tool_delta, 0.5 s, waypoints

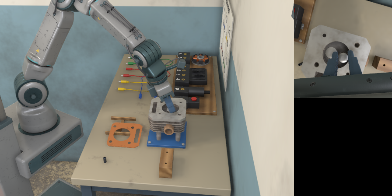R 60 645 970, 33 94 8, 24 0 -97, 20. Base. Camera 1619, -2 53 85, 100 3 0

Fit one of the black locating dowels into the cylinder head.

R501500498500500500511 B500500500
